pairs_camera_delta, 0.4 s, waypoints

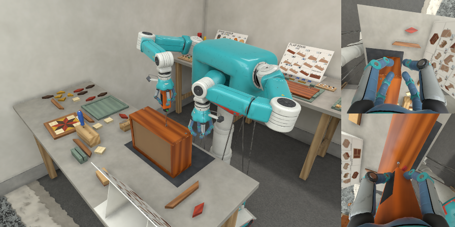R -25 -60 1202, 2 85 53, 94 -20 28, 35, tips 0 -23 122, 24 0 122, 0 25 123, -24 0 122. L 126 84 1035, 1 85 52, 8 52 -85, 30, tips 0 22 123, 21 0 123, 0 -21 123, -21 0 123. Base. Camera 967, -2 -85 -52

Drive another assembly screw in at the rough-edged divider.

R: position x=-1 y=+8 z=+6 rotation rx=+0.0 ry=+1.7 rz=+1.0 grip=-15 thumb thumb_x=+0 thumb_y=+33 thumb_z=-23 index index_x=-44 index_y=-1 index_z=-38 middle middle_x=+0 middle_y=-46 middle_z=-39 ring ring_x=+45 ring_y=-1 ring_z=-39 | L: position x=-1 y=+1 z=+0 grip=-1 thumb thumb_x=+0 thumb_y=+0 thumb_z=+0 index index_x=+0 index_y=+0 index_z=+0 middle middle_x=+0 middle_y=+0 middle_z=+0 ring ring_x=+0 ring_y=+0 ring_z=+0 | base forward=+0 left=+0 turn_left=+0.0
